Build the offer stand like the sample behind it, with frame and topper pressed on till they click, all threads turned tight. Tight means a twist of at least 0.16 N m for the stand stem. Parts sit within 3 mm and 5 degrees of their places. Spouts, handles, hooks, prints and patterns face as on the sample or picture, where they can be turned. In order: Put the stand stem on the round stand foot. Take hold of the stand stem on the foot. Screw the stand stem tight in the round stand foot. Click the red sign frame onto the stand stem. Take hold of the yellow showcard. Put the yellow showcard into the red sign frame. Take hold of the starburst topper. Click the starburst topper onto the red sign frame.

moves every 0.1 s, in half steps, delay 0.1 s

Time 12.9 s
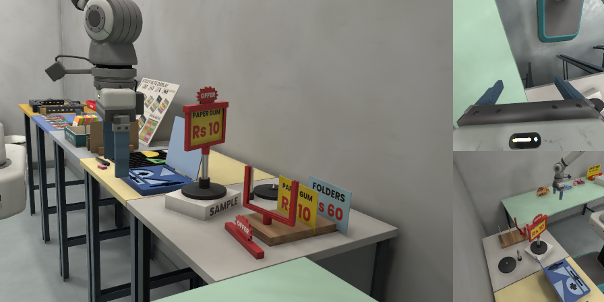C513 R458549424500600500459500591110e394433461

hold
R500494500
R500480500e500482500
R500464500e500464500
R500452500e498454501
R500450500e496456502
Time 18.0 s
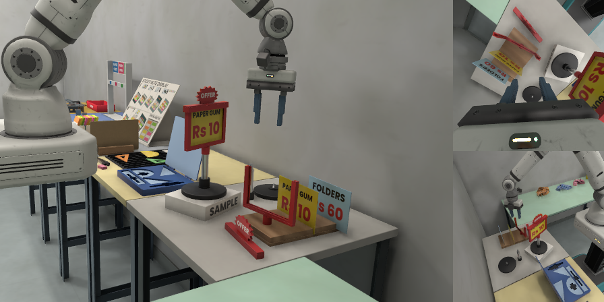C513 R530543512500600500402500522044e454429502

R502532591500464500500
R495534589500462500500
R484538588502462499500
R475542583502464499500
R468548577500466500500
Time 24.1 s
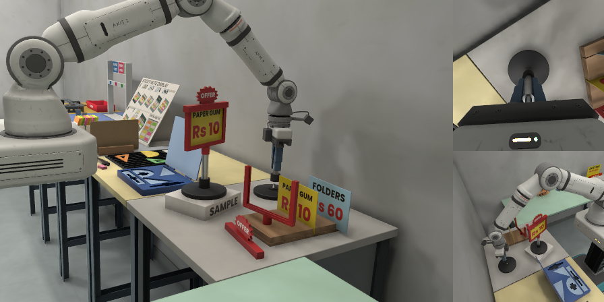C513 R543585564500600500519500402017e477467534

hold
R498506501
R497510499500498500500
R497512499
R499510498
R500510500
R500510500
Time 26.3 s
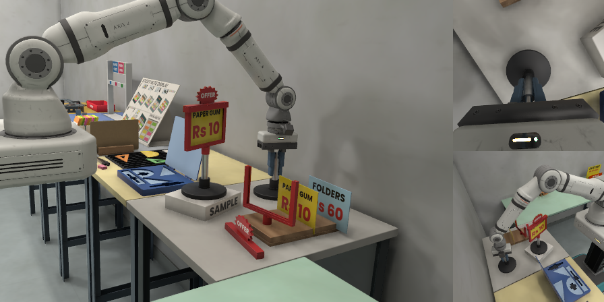C513 R542590564500600500402500480017e478470534

R502504499500614500500
R502504499500610500500
R500504500500584500500
R500504500500556500500
R500504500500542500500
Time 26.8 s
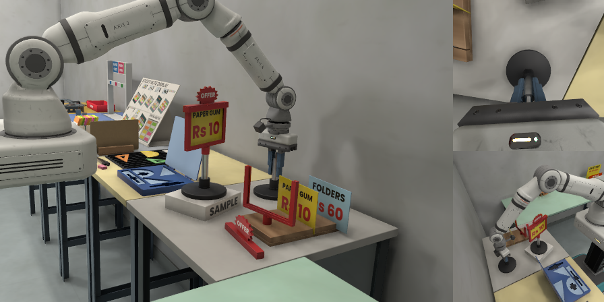C513 R542590564500600500427500568017e479470534

R500504500500538500500
R500504500500538500500
R500504500500544500500
R500504500500568500500
R500504500500596500500
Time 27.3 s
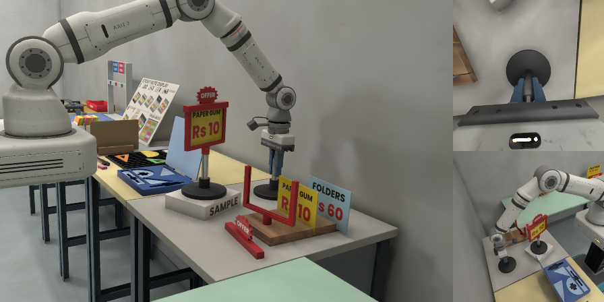C513 R542590564500600500457500590017e479470534

R500504500500612500500
R500504500500614500500
R500504500500614500500
R500504500500614500500
R500504500500614500500
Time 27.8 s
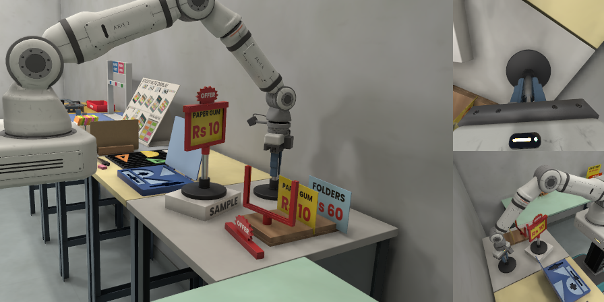C513 R542590564500600500550500587017e479470534

R500504500500610500500
R500504500500584500500
R500504500500556500500
R500504500500542500500
R501504502500538500500
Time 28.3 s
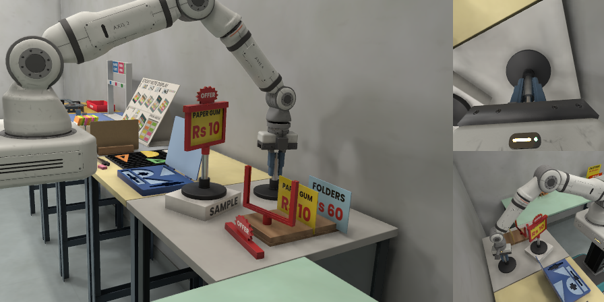C513 R542590564500600500598500522017e479470534

R501504502500538500500
R501504502500542500500
R501504502500568500500
R501504502500596500500
R501504502500612500500
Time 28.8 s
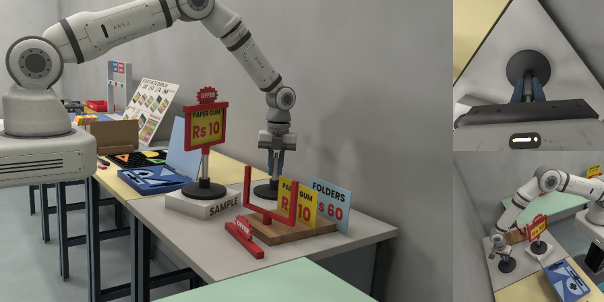C513 R542590564500600500598500479017e479470534

R503504501500606500500
R503504501500568500500
R503504501500526500500
hold
hold
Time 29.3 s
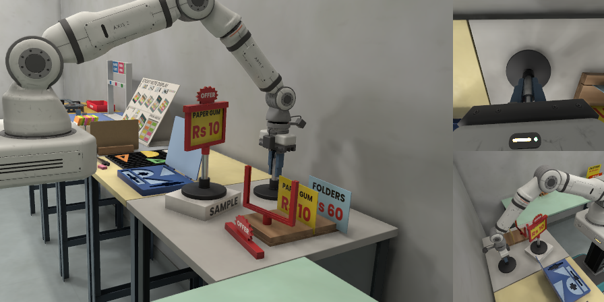C513 R542590564500600500561500421017e479470534

R500500500
hold
hold
hold
R500500500500500500510
hold
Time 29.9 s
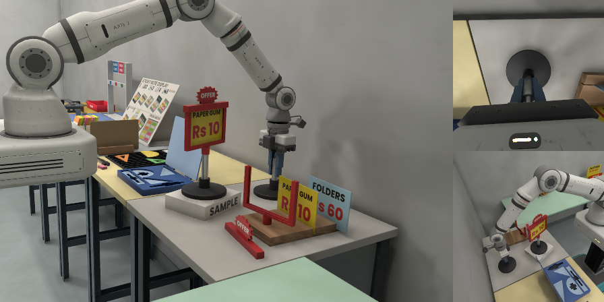C513 R542590564500600500561500421017e478470534

hold
hold
R500500500
hold
R500500500500484500500
R500502500500440500500
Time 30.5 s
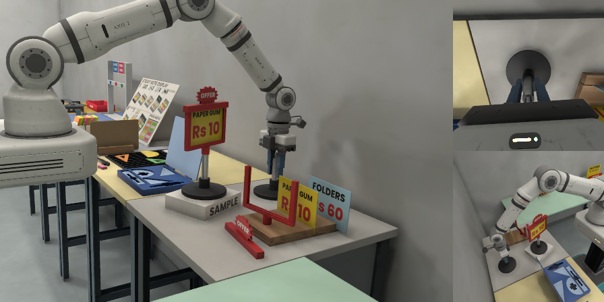C513 R542590564500600500561500421027e478470534

R500502500500404500500
R500502500500390500500
R500500500500386500500
R500500500501386502500
R500498500501386502500
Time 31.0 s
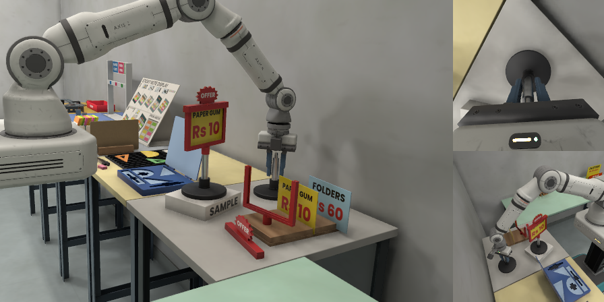C513 R542590564500600500599500488027e479470535

R499500498500386500500
R500500500500386500500
R500500500500386500500
R500498500500386500500
R499498498500388500500
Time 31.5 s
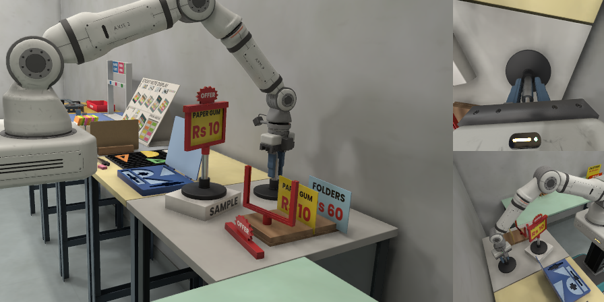C513 R542591564500600500560500580027e479470535

R500498500501388502500
R500500500501386502500
R500500500500386500500
R500500500502386499500
R500500500500386500500
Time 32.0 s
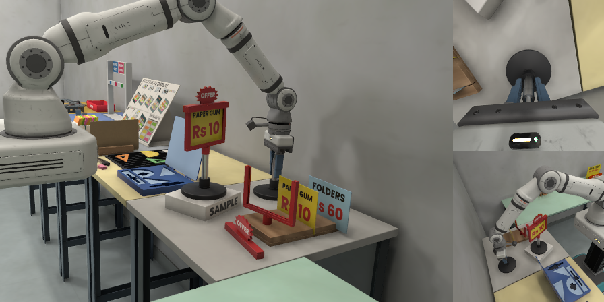C513 R543590564500600500462500592027e479470535

R499500498500386500500
R498500501500386500500
R500498500500388500500
R500498500500388500500
R500500500501386502500
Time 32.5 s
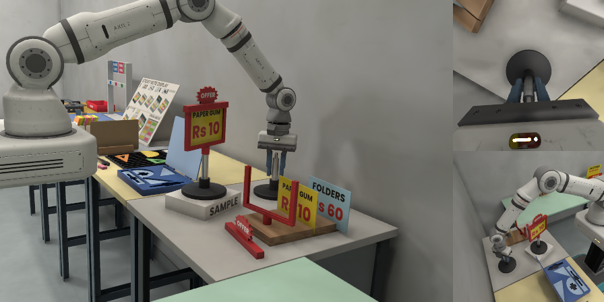C513 R542590564500600500401500514027e479470535

R499500498500386500500
R499500498500386500500
R500498500500386500500
R500500500500386500500
R500500500502386499500
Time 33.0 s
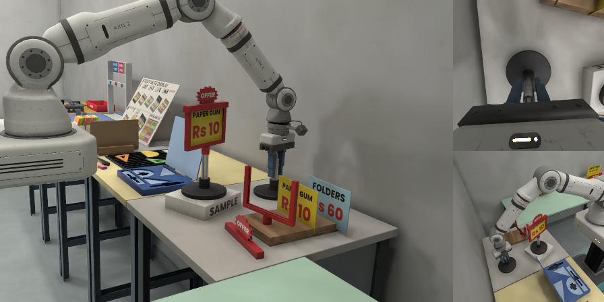C513 R542590564500600500438500421027e479470535

R500500500501386502500
R500498500500404500500
R500500500500446500500
hold
hold
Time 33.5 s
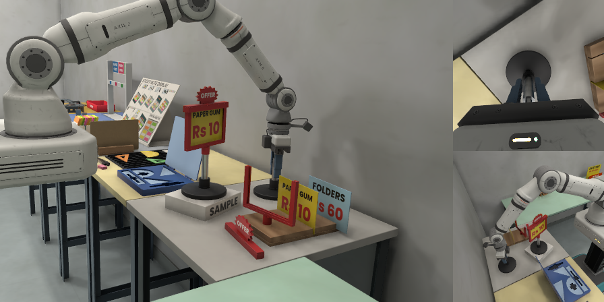C513 R543590564500600500519500402027e479470535

R500500500500502500473
hold
hold
hold
hold
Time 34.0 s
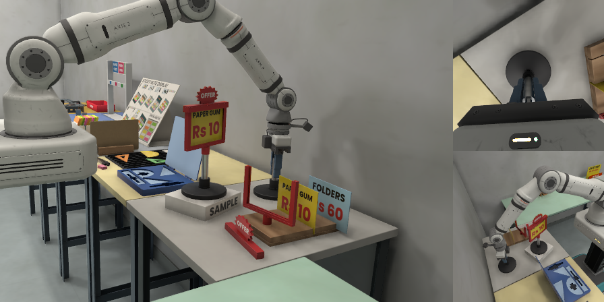C513 R543590564500600500519500402018e479470535

hold
R500498500500516500500
R500498500500560500500
R500498500500596500500
R500498500500610500500
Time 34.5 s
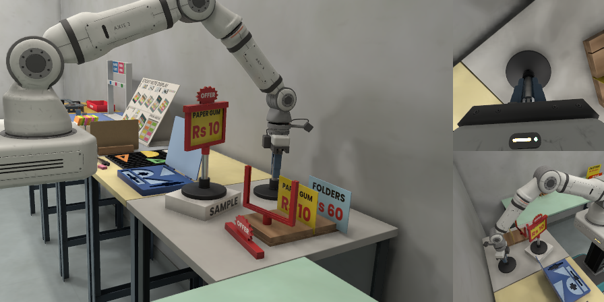C513 R543590564500600500501500400017e479470534

R498498501500614500500
R498498501500614500500
R498498501500614500500
R501498502498614501500
R501498502498614501500
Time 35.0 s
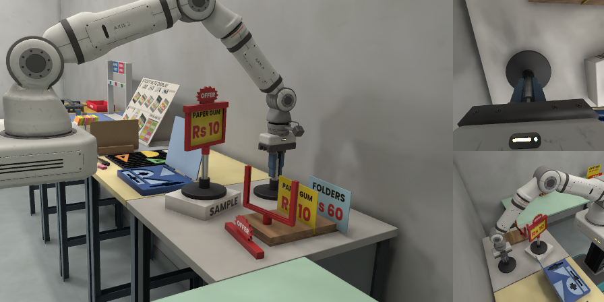C513 R542591563500600500415500448017e479470534

R501500502498614501500
R501500502500614500500
R501500502498614501500
R503498501498614501500
R503500501498612501500
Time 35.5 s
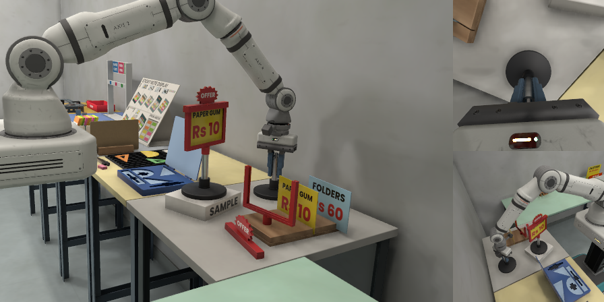C513 R542591563500600500412500547017e479470534

R503500501498612501500
R503500501498614501500
R503500501500614500500
R503500501500614500500
R503500501498602501500
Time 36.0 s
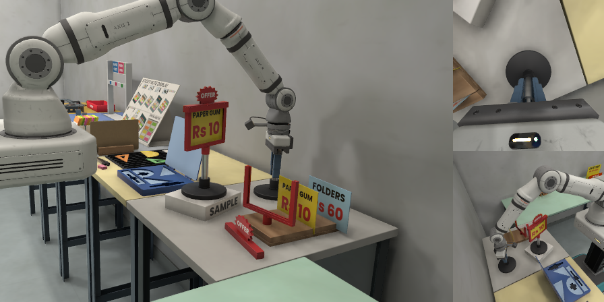C513 R542591564500600500496500600017e479470534

R503500501501574502500
R502500499501550502500
R502500499499540503500
R501500497501538502500
R501500497501536502500
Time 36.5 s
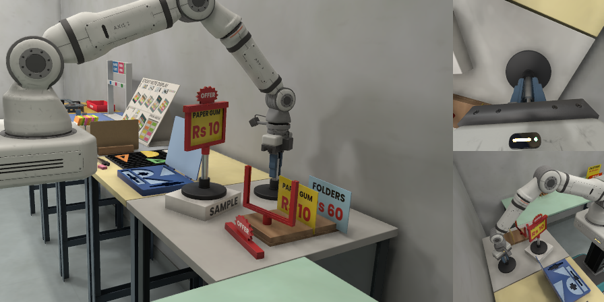C513 R542591564500600500557500582017e479470535

R501500497501548502500
R501500497501578502500
R501500497501602502500
R501500497501612502500
R501500497500614500500
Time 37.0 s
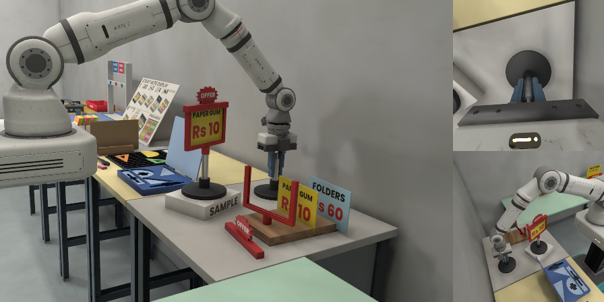C513 R542591564501600500594499535017e479470535

R499500498500614500500
R498500496500614500500
R498500496500612500500
R498500496500596500500
R497500497500554500500
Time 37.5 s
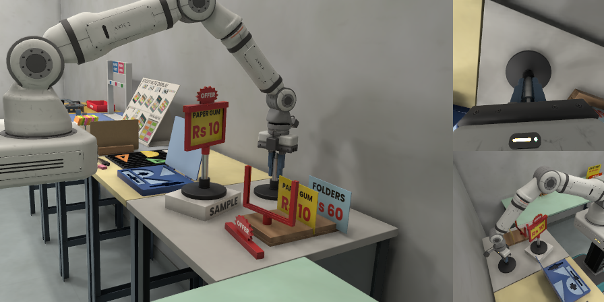C513 R543591564500600500578500437017e479470535

hold
R497500499500502500500
hold
hold
R497500499500498500511
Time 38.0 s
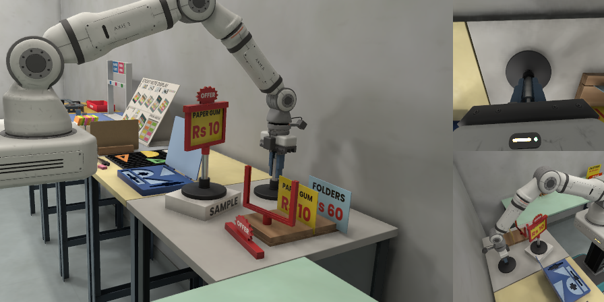C513 R543591564500600500560500420017e479471535

hold
hold
R500498500
R500498500500482500500
R499498498500440500500
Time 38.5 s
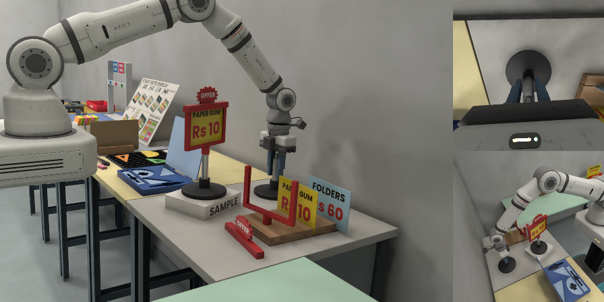C513 R543591564500600500562500421028e479470535

R499500498500404500500
R500500500500390500500
R500500500501386502500
R500500500501386502500
R500500500500386500500
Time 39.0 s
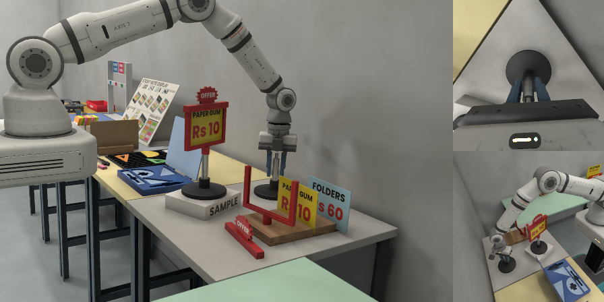C513 R542591564500600500600500499028e479470535

R500498500502386499500
R498498501500386500500
R499500498500388500500
R500500500501386502500
R500500500501386502500
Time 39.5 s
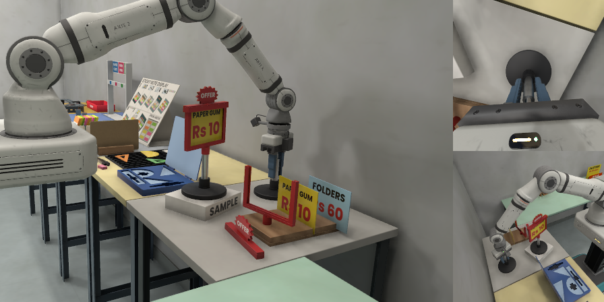C513 R542591564500600500552500586028e479470535

R500500500500386500500
R500500500500386500500
R500498500500386500500
R500498500500388500500
R500498500500388500500
